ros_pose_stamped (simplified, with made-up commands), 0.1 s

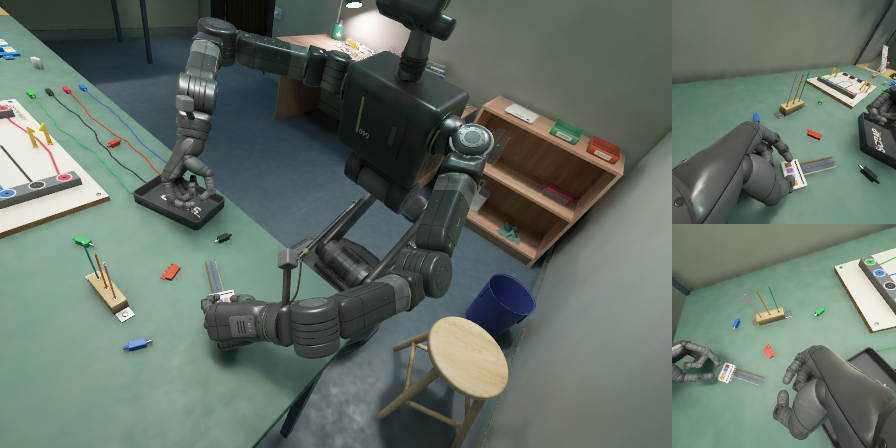R 583 -76 101, -13 72 -68, 82 -30 -48, 2, tips 17 35 106, 18 60 108, 6 44 74, -10 40 66, -21 39 60. L 653 107 40, -32 -67 -67, -92 39 6, 5, tips 12 -28 123, 23 -58 124, 5 -37 71, -9 -35 64, -20 -35 59. Base. Camera 859 400 597, -65 -37 -66, -66 71 24
right_pose: {position: {x: 0.5833, y: -0.0762, z: 0.1009}, orientation: {x: -0.796, y: -0.454, z: -0.133, w: 0.377}}
right_gripper: {position: 0.0023}
right_thumb: {thumb_x: 0.0171, thumb_y: 0.0345, thumb_z: 0.1061}
right_index: {index_x: 0.0180, index_y: 0.0599, index_z: 0.1082}
right_middle: {middle_x: 0.0061, middle_y: 0.0436, middle_z: 0.0739}
right_ring: {ring_x: -0.0097, ring_y: 0.0403, ring_z: 0.0660}
right_little: {little_x: -0.0212, little_y: 0.0389, little_z: 0.0595}
left_pose: {position: {x: 0.6527, y: 0.1066, z: 0.0401}, orientation: {x: 0.515, y: -0.754, z: 0.203, w: 0.354}}
left_gripper: {position: 0.0047}
left_thumb: {thumb_x: 0.0121, thumb_y: -0.0276, thumb_z: 0.1230}
left_index: {index_x: 0.0225, index_y: -0.0580, index_z: 0.1235}
left_middle: {middle_x: 0.0053, middle_y: -0.0367, middle_z: 0.0708}
left_ring: {ring_x: -0.0089, ring_y: -0.0347, ring_z: 0.0641}
left_little: {little_x: -0.0200, little_y: -0.0349, little_z: 0.0587}
base: {forward: 0.0000, left: 0.0000, turn_left: 0.000}

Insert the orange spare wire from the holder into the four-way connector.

right_pose: {position: {x: 0.5949, y: -0.0426, z: 0.1078}, orientation: {x: -0.801, y: -0.269, z: -0.153, w: 0.512}}
right_gripper: {position: 0.0024}
right_thumb: {thumb_x: 0.0166, thumb_y: 0.0345, thumb_z: 0.1061}
right_index: {index_x: 0.0188, index_y: 0.0594, index_z: 0.1081}
right_middle: {middle_x: 0.0057, middle_y: 0.0439, middle_z: 0.0743}
right_ring: {ring_x: -0.0097, ring_y: 0.0405, ring_z: 0.0660}
right_little: {little_x: -0.0210, little_y: 0.0388, little_z: 0.0595}
left_pose: {position: {x: 0.6528, y: 0.1064, z: 0.0395}, orientation: {x: 0.515, y: -0.754, z: 0.203, w: 0.354}}
left_gripper: {position: 0.0049}
left_thumb: {thumb_x: 0.0126, thumb_y: -0.0277, thumb_z: 0.1230}
left_index: {index_x: 0.0220, index_y: -0.0578, index_z: 0.1239}
left_middle: {middle_x: 0.0053, middle_y: -0.0365, middle_z: 0.0711}
left_ring: {ring_x: -0.0091, ring_y: -0.0347, ring_z: 0.0638}
left_little: {little_x: -0.0195, little_y: -0.0350, little_z: 0.0591}
base: {forward: -0.0001, left: 0.0000, turn_left: 0.000}
